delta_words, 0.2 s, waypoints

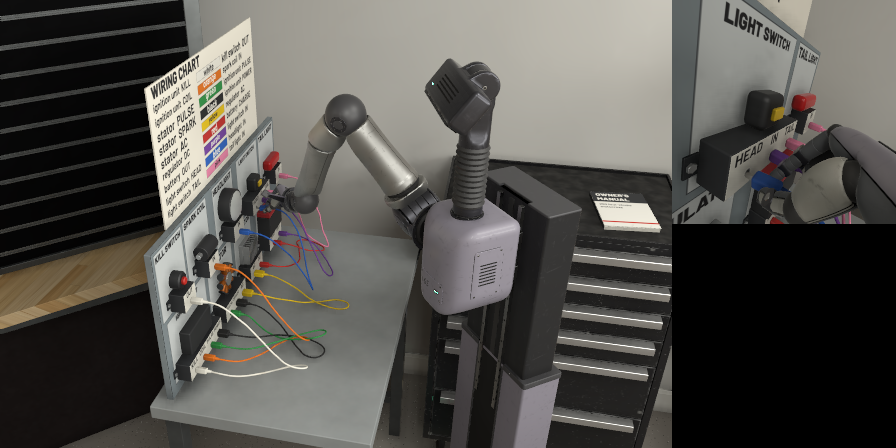R -191 887 1676, -62 73 28, 10 -29 95, 3, tips 14 27 104, 13 48 105, 6 38 52, -9 36 47. Base. Camera 1122, 0 49 87, 100 1 0

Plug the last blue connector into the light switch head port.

R left 3 close 3t500507498i501491497m500500501r500500500 B500500500
